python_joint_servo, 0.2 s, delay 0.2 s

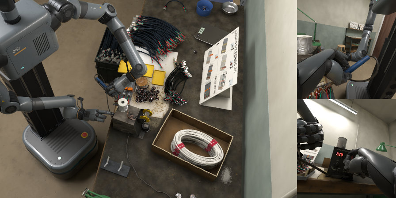R joints 3 1 -70 60 58 56 -23, 405 149 789, 68 59 -44, 58 -6 81, 0, tips 35 77 94, 30 110 120, 6 40 64, -13 37 60. L joints 4 59 -32 88 124 -82 -62, 297 257 847, -64 -39 -67, -34 92 -21, 12, tips 17 -32 123, 25 -61 124, 6 -61 124, -14 -60 121. Torso joints 768. Base. Camera 1079 -409 2322, -32 44 -84, 76 64 4
right.servo_j([0.048, 0.014, -1.218, 1.052, 1.015, 0.973, -0.403])
right.gripper.move(0.000)
right.move_thumb(0.035, 0.077, 0.094)
right.move_index(0.030, 0.110, 0.120)
right.move_middle(0.006, 0.040, 0.064)
right.move_ring(-0.013, 0.037, 0.060)
left.servo_j([0.074, 1.031, -0.563, 1.533, 2.159, -1.439, -1.081])
left.gripper.move(0.012)
left.move_thumb(0.017, -0.032, 0.123)
left.move_index(0.025, -0.061, 0.124)
left.move_middle(0.006, -0.061, 0.124)
left.move_ring(-0.014, -0.060, 0.121)
torso.move(0.768)
base.move(0.000, 0.000, 0.000)

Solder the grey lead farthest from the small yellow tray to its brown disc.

right.move_thumb(0.035, 0.077, 0.095)
right.move_middle(0.006, 0.041, 0.065)
left.servo_j([0.079, 1.018, -0.568, 1.515, 2.152, -1.442, -1.090])
left.gripper.move(0.000)
left.move_thumb(0.022, -0.067, 0.106)
left.move_index(0.023, -0.039, 0.115)
left.move_middle(0.006, -0.048, 0.117)
left.move_ring(-0.014, -0.054, 0.119)
